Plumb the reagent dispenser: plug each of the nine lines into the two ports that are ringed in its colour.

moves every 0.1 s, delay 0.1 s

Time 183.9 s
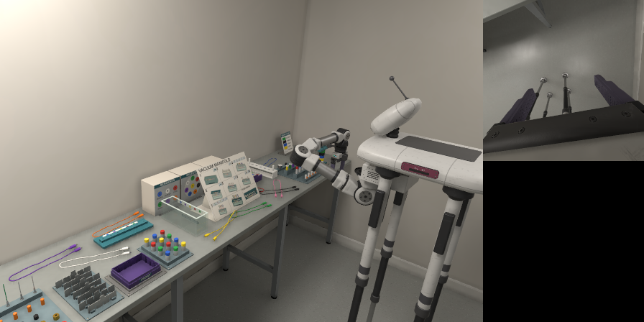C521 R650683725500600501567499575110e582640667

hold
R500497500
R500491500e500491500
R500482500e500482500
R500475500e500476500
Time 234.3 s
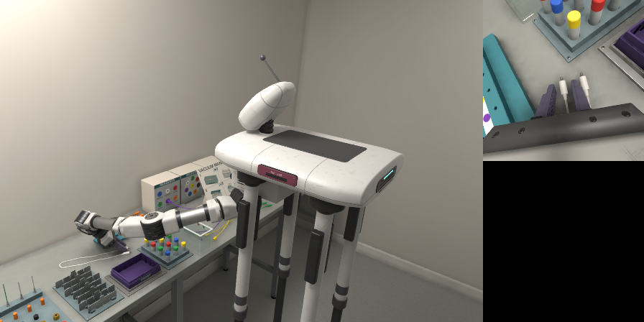C521 R378734587558576529544500410029e427673538

hold
hold
hold
hold
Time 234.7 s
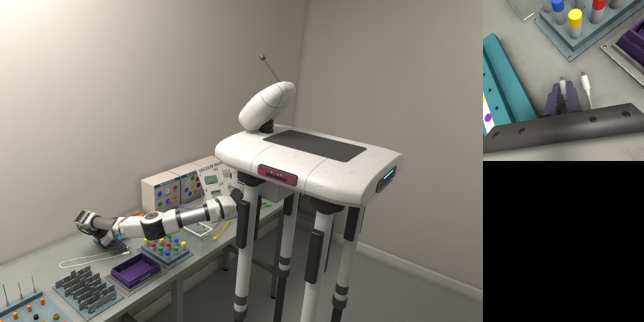C521 R378734587557577529544501410011e427673538

hold
R500496498
R501488499499501500500
R501475502499505502500
R503467506498511504500
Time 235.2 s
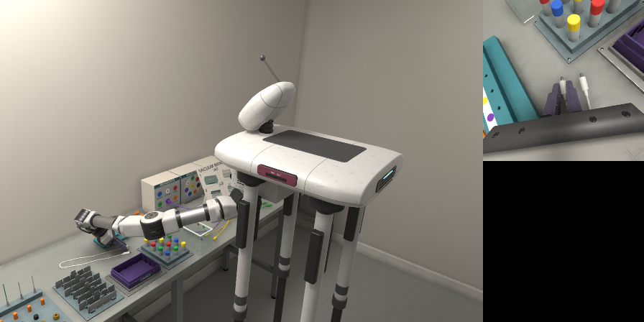C521 R378730587557577527542500409011e427671536

R506465512498522508500
R510468518498533512500e493464512
R512471521500540515500
R513472523502544516500e497453511
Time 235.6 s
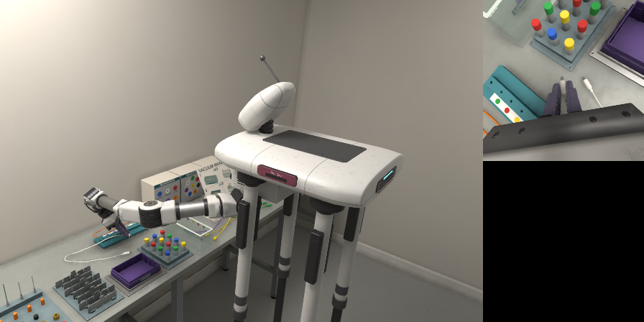C521 R382716594550587501501500400011e424657540

R513473523505545516500
R514473524507545515500
R514476525509546512500
R515478528508547509500
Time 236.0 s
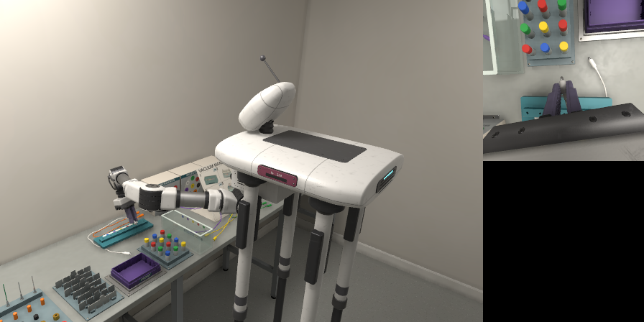C521 R387705604523596483439500420011e425643541

R517485531506549504500
R519491535504550501500
R520497537502551500500
R522499538501551499500
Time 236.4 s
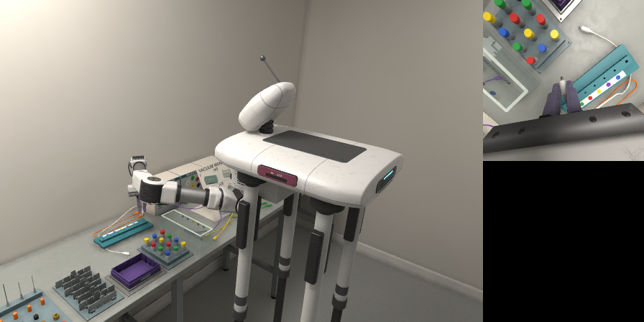C521 R395701621502598479401500489012e424639547

R522500538501552499500
R522500538501552499500
R521500538500551500500
R522500538499551501500
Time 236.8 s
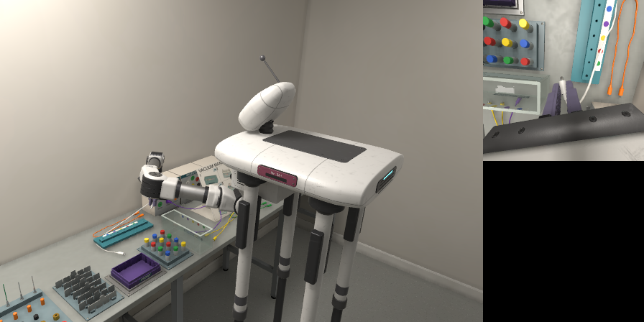C521 R402701635489598482414500551012e423638557

R521500537497550503500
R520500536496549507500
R520500534496548512500
R520500534497547515500e503496517
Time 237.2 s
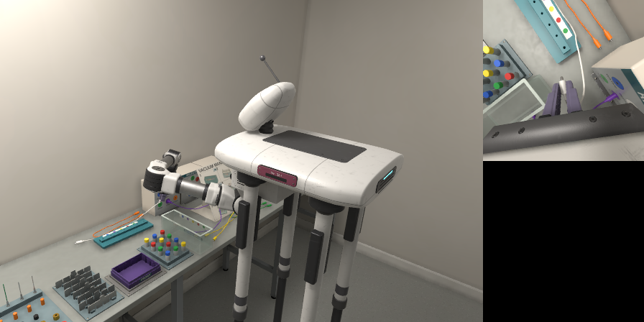C521 R410701650469595490468499595012e424636567

R519500534499546517500e501502510
R519501534502545517500e500502503
R517501533504543516500
R514502532506540514500
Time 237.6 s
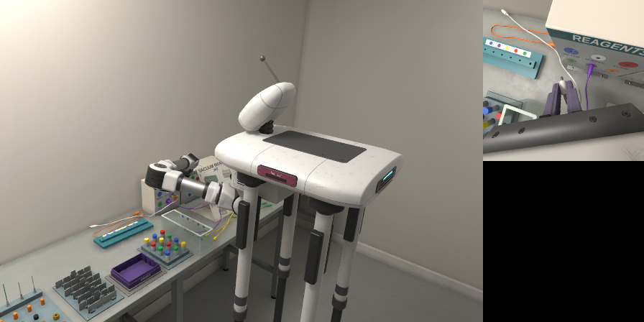C521 R417701665448584517532500595012e424636570

R505505529506531510500
R497508525505520506500
R490509518503510502500
R490508512
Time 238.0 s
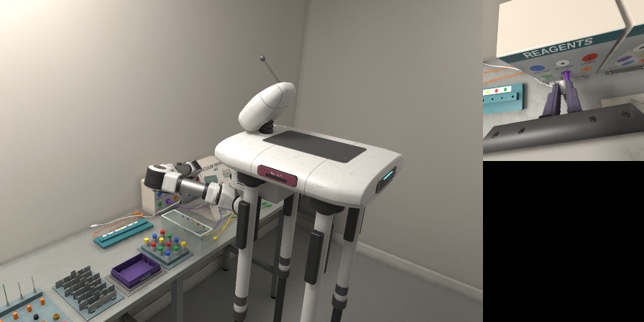C521 R416704675449576539561500580012e423638568

R493505505500500500500
R498502502
hold
hold
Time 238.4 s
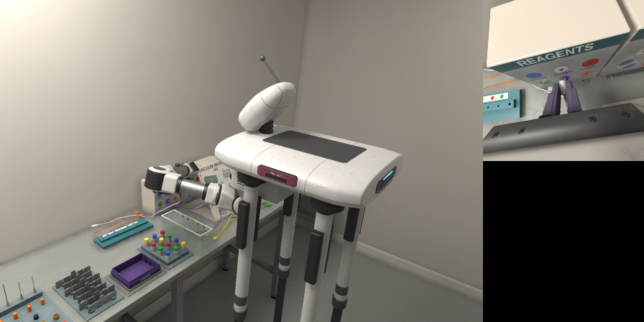C521 R414705677449576539561500580012e423639569

hold
R499499502
R498498503
R497499504
R496500503
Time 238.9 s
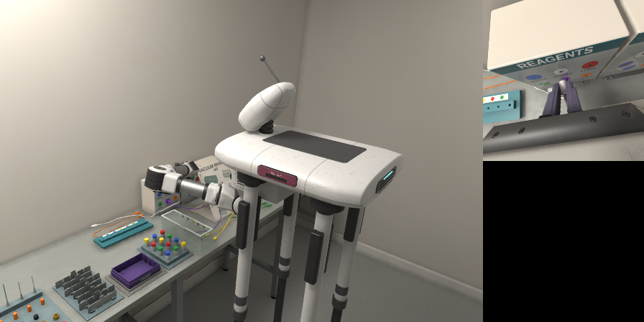C521 R414705678449576539561500580012e423639570

R496500503
R496500503
R496500504
R496500504
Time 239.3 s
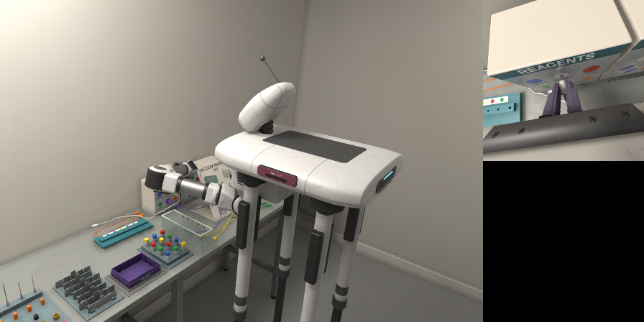C521 R412705679449577539561500579012e423639571

R495500503
R495500503
R494500504
R494500505
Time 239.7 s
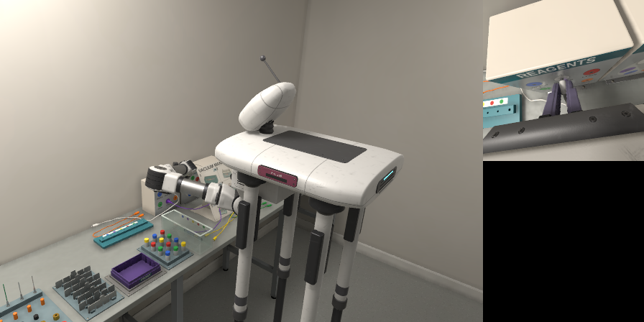C521 R411705680450577539561500579012e423639572

R493500506
R492500506
R492500506
R491500506
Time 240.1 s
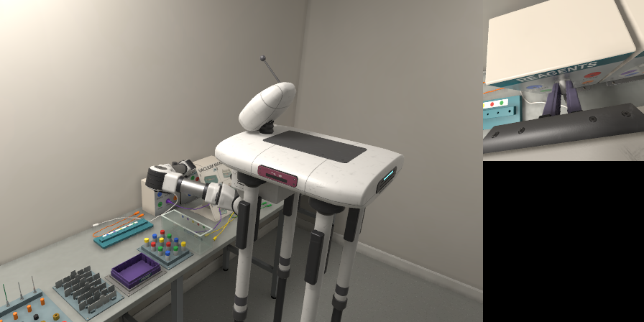C521 R410705680450577538561500579012e423639572

R491500507
hold
R499502501500500500500
R499501501501500501500
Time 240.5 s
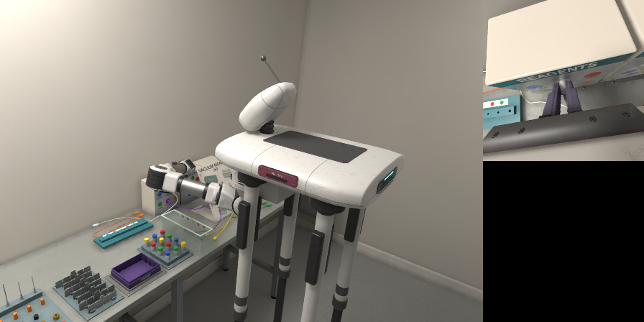C521 R410705680450578538561500579012e424639573

hold
R498501501
hold
hold
R498500501501500501500
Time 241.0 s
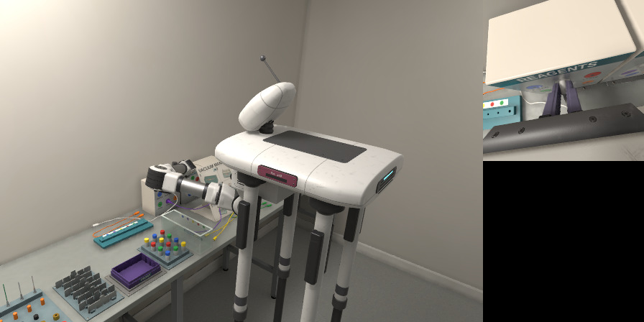C521 R410705680450577538561500579012e423639572

R499500500501500501514
hold
hold
hold
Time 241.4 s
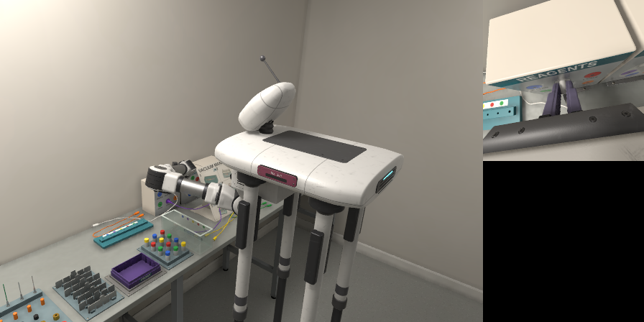C521 R410705680449577539561500579014e423639572

hold
hold
hold
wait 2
R503496498500500500524
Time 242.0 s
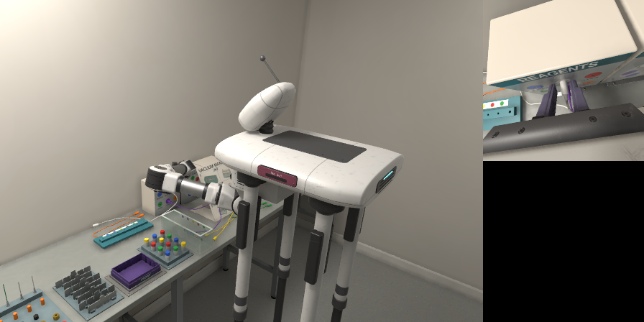C521 R410705680449577539561500580026e423639572

R507490494
R514480490
R519471487
R524460490
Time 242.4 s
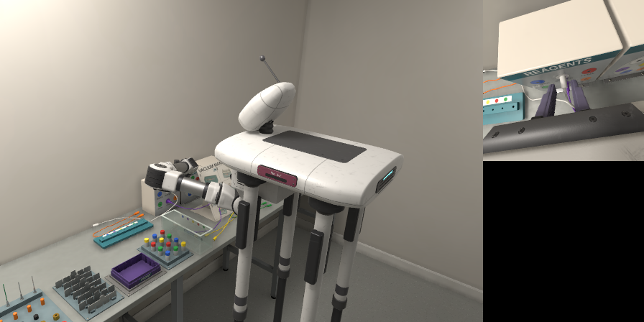C521 R415697677449576539561500579042e424634569

R526451494
R529443498498497499500e507480507
R530439500494493497500e507487519
R530438502489485493500e512489539
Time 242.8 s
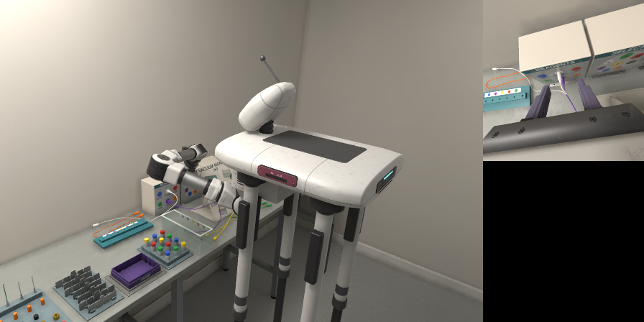C521 R427675676449579535557501582050e427625571

R531439503484478489500e522480554
R537446503482472484500
R545456502482468481500e538473559
R555473502483466479500e537485555
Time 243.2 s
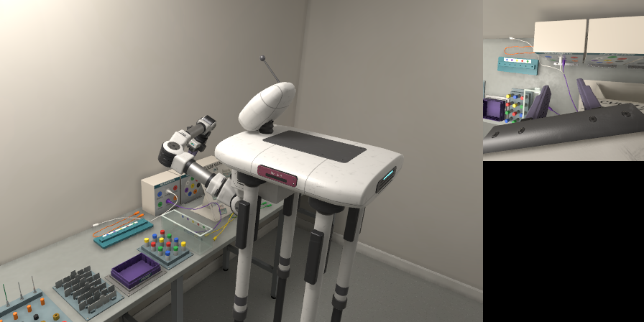C521 R443653677463593499526512596050e437616594

R563487503485465477500e532495548
R568497504488465475500e523503535
R570500504491464475500e514509524
R571502503494463474500e501515512
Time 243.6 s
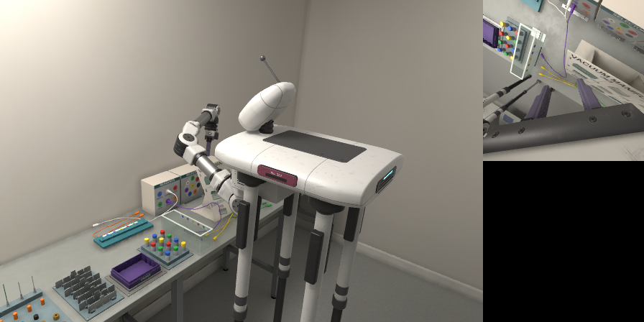C521 R470649680505597475484525595050e447616611

R571503504497462474500
R570504503500461473500e478524488
R566507503503460473500e470528477
R553516502505461474500
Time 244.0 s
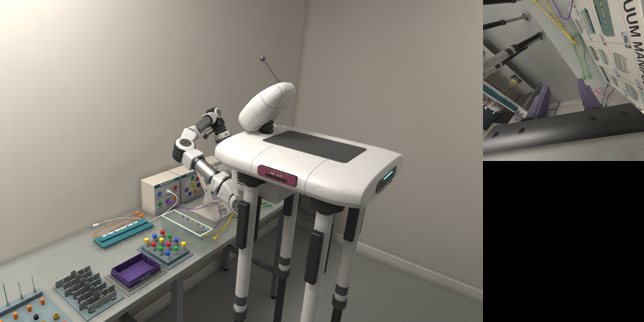C521 R498651683550586491448539576050e440624607

R538525502507463477500
R521528500506470482500
R509524499505480487500
R502514500504490493500
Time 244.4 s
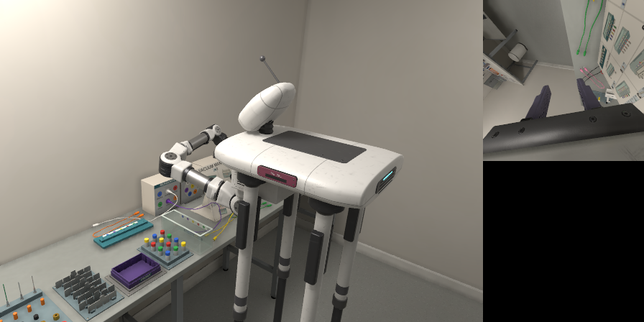C521 R509661684567570522431549554050e429635592

R500505500
R500501500501499500500
hold
hold
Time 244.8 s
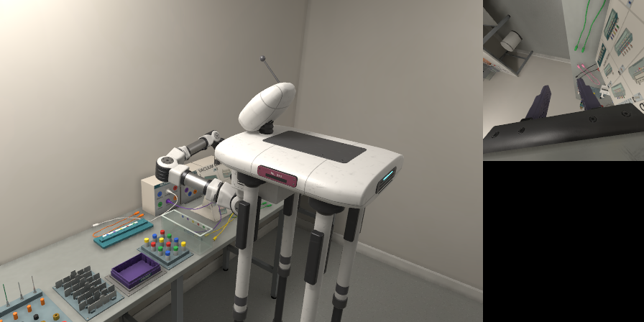C521 R509663684568569526430549552050e428636590

hold
B501494501
B504485503
B507477505
B508474505
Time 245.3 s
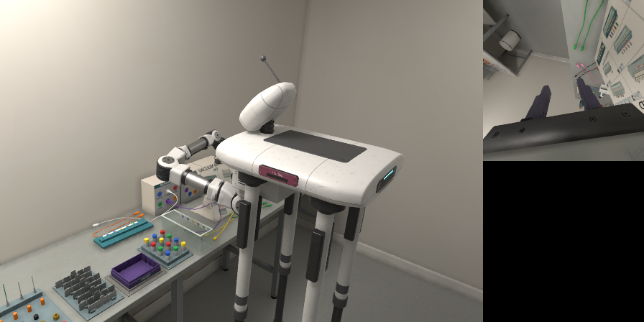C521 R510662689568569527430549552050e430636594

B506479504
B503489502
hold
hold
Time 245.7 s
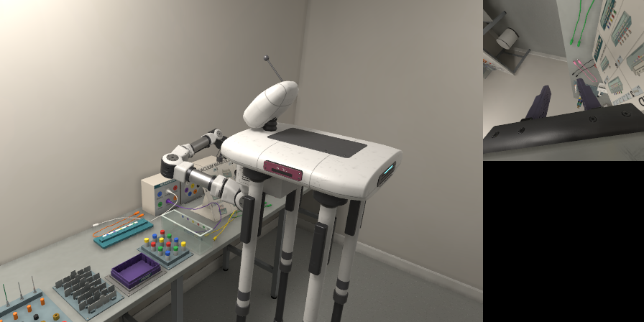C521 R511663694567569527429549551050e432636599

hold
hold
hold
hold
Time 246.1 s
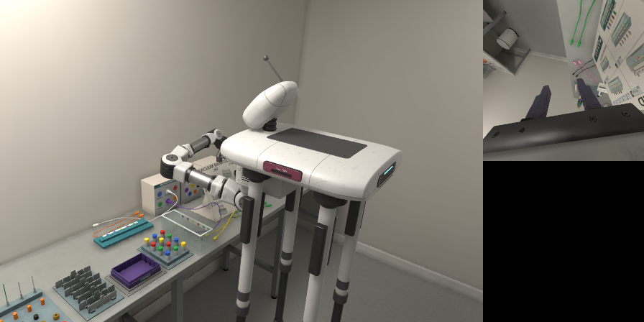C521 R510663694567569527429549551050e431636599

R495493504
R490486510
R481477518
R474472526
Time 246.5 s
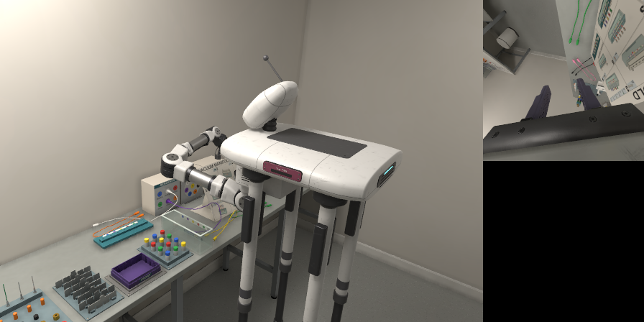C521 R506657697567569527430549551050e432635601

R465475533
R460483538499501500500
R457497541
R458510541
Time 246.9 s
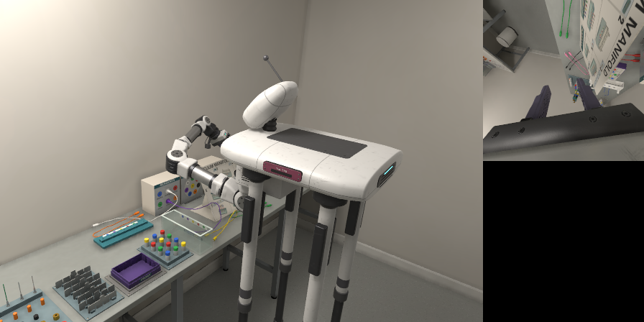C521 R487650713568569526430550552050e437635611

R462522537500500500500
R467528531
R476527523500500500500
R485521514
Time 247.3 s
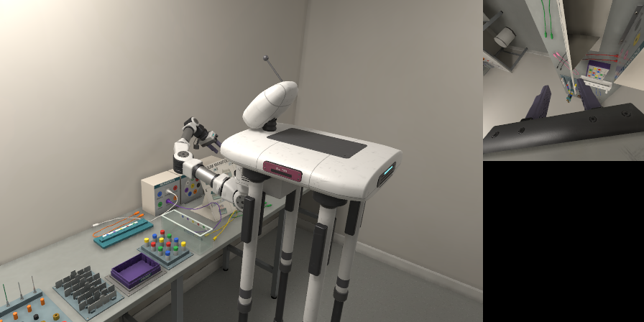C521 R475659724569568525431550552050e442641622

R493511507
hold
hold
hold
R503507497
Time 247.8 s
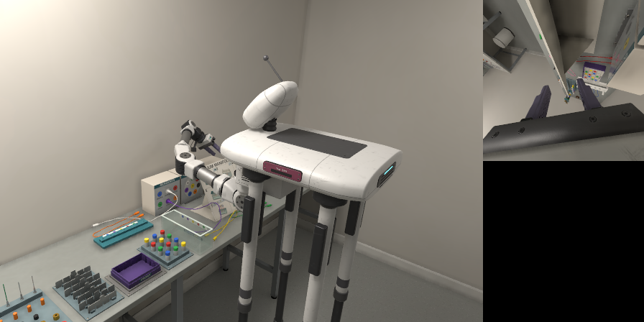C521 R473662725569568526431550552050e443642623

R506514495
R509522492
R511524491
R511524491
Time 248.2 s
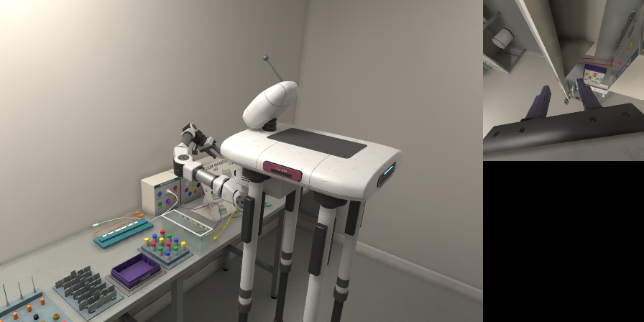C521 R476668723568568526431550552050e440646619

R510521492
R507516493
R505511495
hold
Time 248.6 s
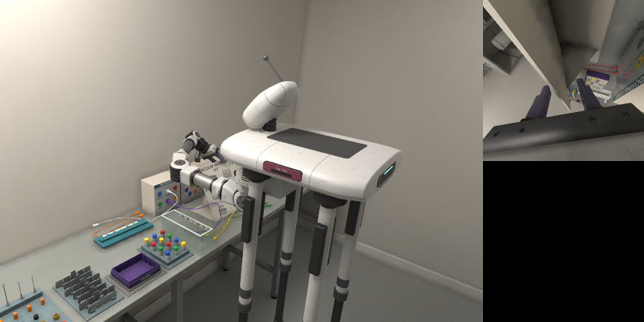C521 R480676720568568526431550552050e438650616

R501502500
R500500500
R500500500500500500492
hold
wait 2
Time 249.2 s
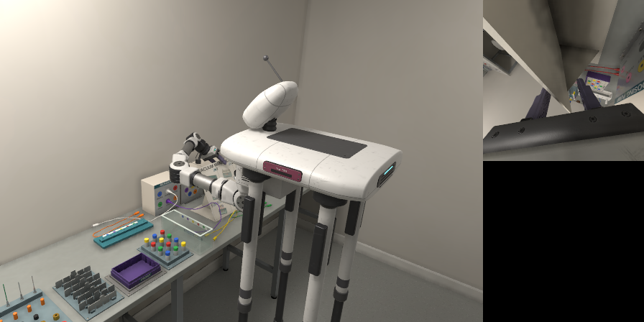C521 R480677720568568526431550552050e437650616

hold
R500500500500500500492
hold
R500500500500500500492
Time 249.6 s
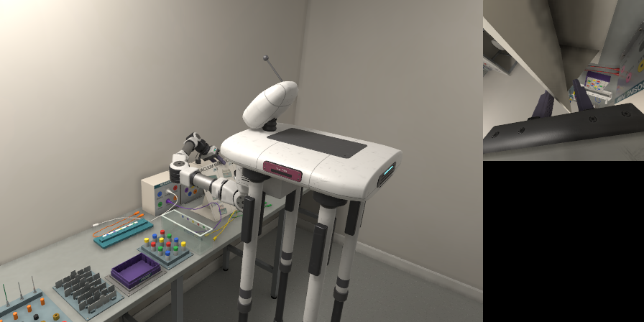C521 R480677720568568526431550552033e437650616

hold
R500500500500500500492
hold
R500501500500500500492
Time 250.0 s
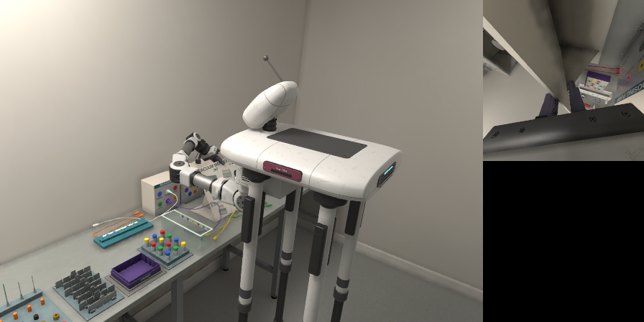C521 R480677720568568526431550552018e437650616

hold
R500501500500500500496
R500500500
R499501500500500500497
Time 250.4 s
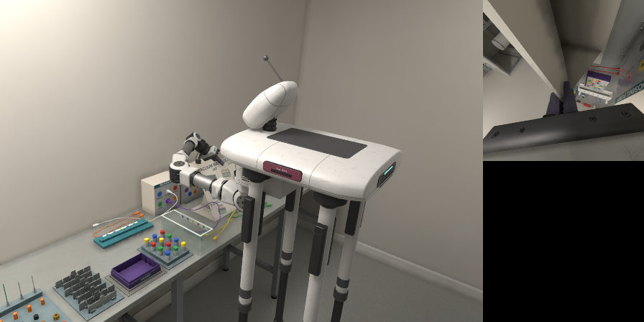C521 R480677720568568526431550552003e437650616

hold
hold
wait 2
R500496500
R501491501
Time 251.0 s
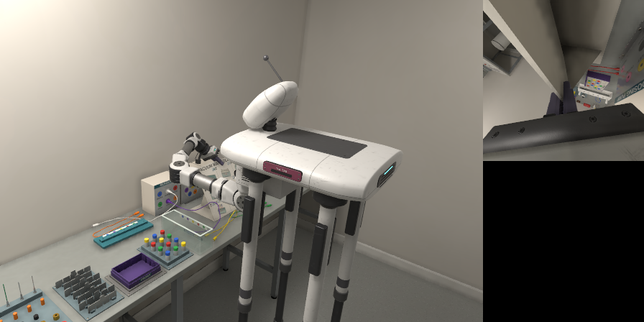C521 R480677720568568526431550552003e437650616

R503483504
R507476507
R510469511
R513464512e514477516
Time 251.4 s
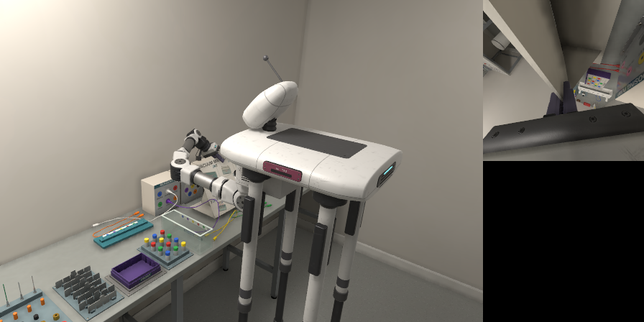C521 R482670722568569526430550552003e440645620

R512458510500499499500
R510452505
R505446496500498500500
R501442489500497500500
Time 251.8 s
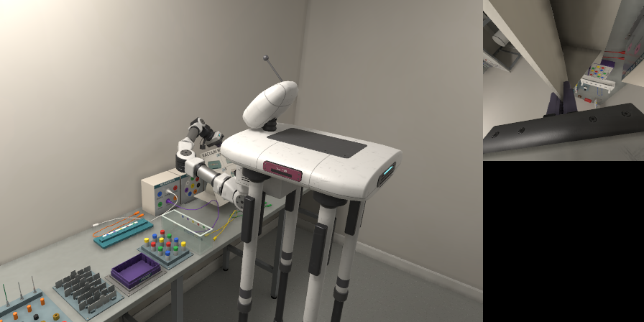C521 R486652725568568526430550551003e445634623

R496443483500494499500
R492447479501489499500
R484457471501480500500
R478468464500471500500e473476433
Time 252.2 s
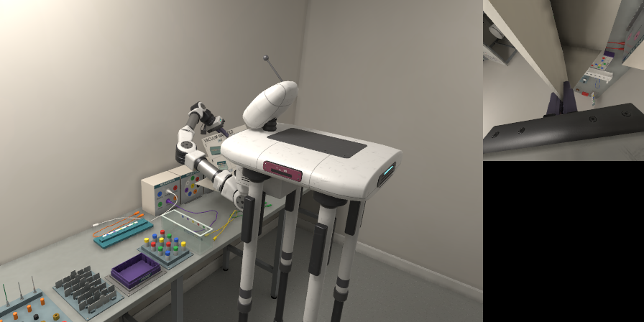C521 R485630718564568535424550542003e441622611

R471479456499461500500e470490422
R467486451499455499500e475496419
R464490449500451499500e484498423
R464491448499451499500e492499437
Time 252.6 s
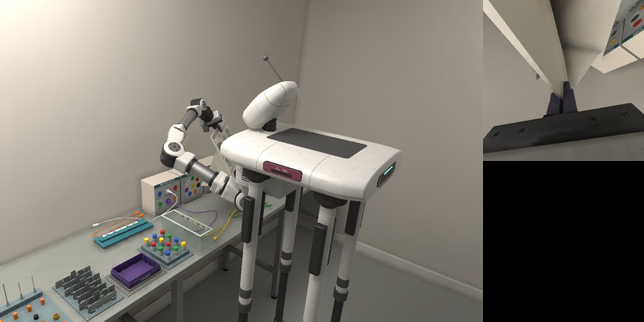C521 R474622699534568565413550493003e433618577

R465491448499450499500e496503455
R464491449499449499500e500500468
R463492450500449499500e502498482
R463491449500449499500e503494492
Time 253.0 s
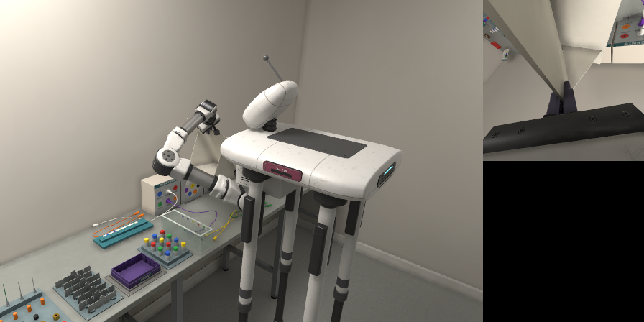C521 R460619677482568571440549437003e434617562

R463491449500450499500e509482491
R462492449500451499500e517471484
R461494451500457499500
R458497453500464499500
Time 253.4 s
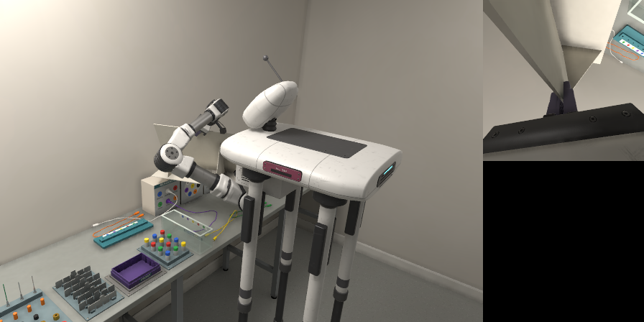C521 R446615655440568543495550414003e440607556

R454500456499474499500
R451502459500482500500e505504465
R450504461500488500500e504511462
R450504462500490500500
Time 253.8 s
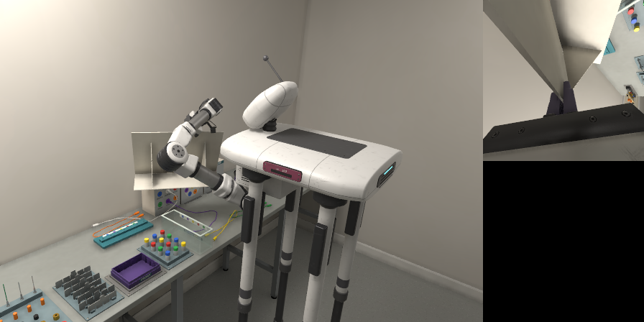C521 R428616637429568520525550417003e443608542

R450505463500491499500
R449504464500492500500
R449504463500492500500
R450504463500492500500
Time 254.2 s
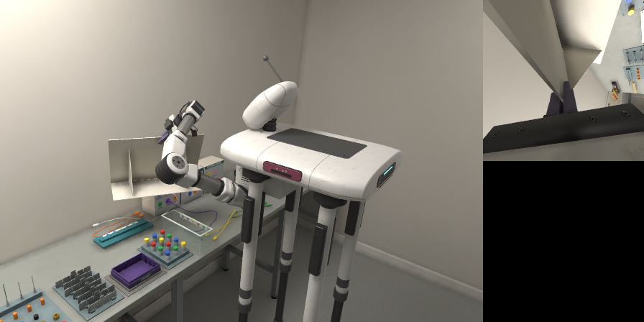C521 R408618620428568511535549420003e445615530

R450505463501492500500
R450505463501492500500
R450504463500491500500
R450504464500491500500
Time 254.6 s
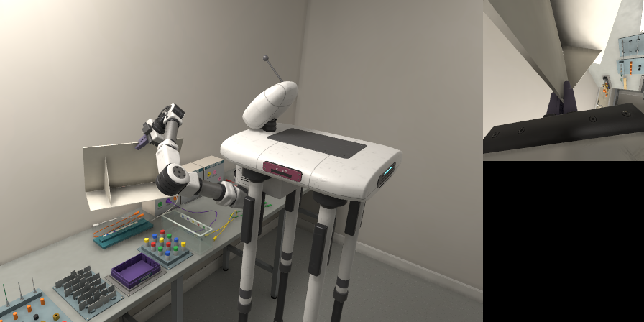C521 R387620603427569502545550425003e447620523

R450504464500492501500
R449504464501492501500
R449504463501492500500
R450504464500492500500e492514503
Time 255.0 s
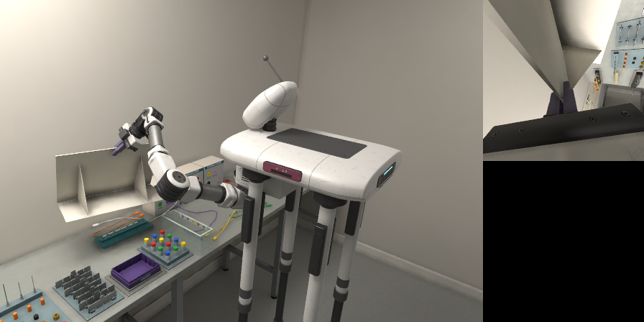C521 R367622587427568493553550431003e447623520

R450504465500492500500e489513508
R449505465500492501500
R449504465500492501500
R450504465500492501500
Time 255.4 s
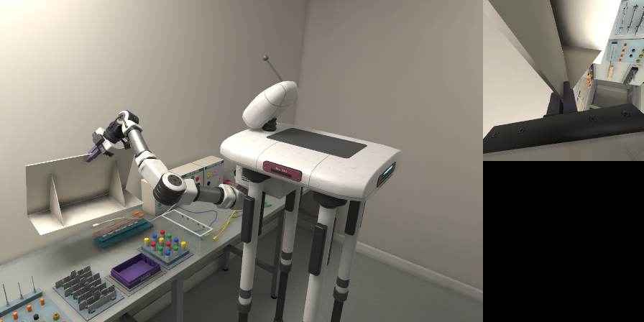C521 R347624570429569485561549438003e443627524

R453508468501492500500
R456515470500493501500
R461525473500495501500
R467533477500497501500
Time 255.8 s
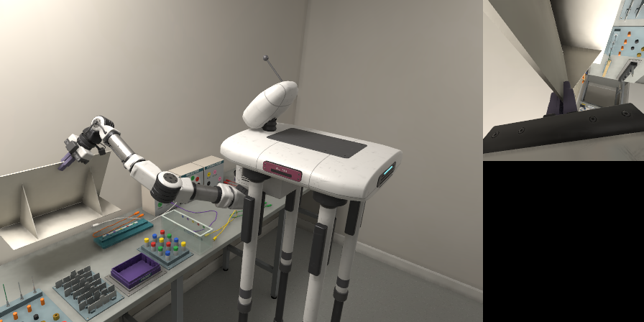C521 R326631554431568477568549445003e439630530

R472543481
R475548484
R477551485501500500500
R478551485501499500500
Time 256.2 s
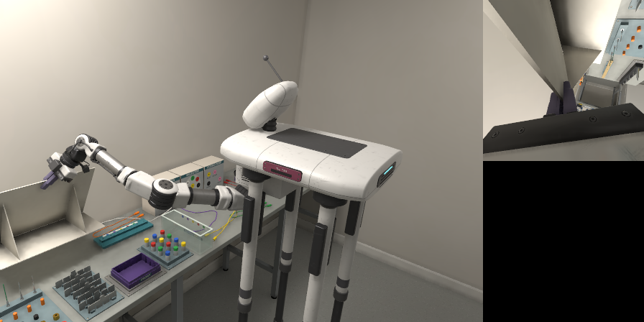C521 R316650545431568476568550447003e436639530

R481548487500499500500
R485544490
R490535495
R494527498
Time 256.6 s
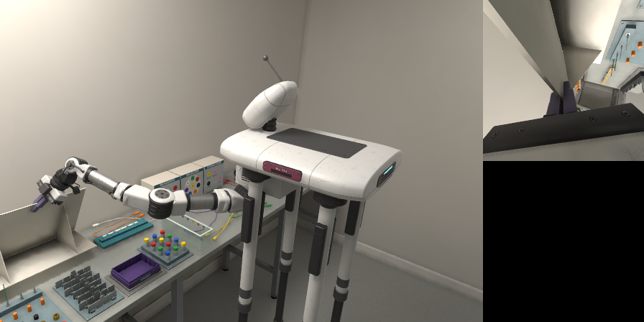C521 R309667539432568475569550447003e434648532

R498517499
R500510500
hold
hold
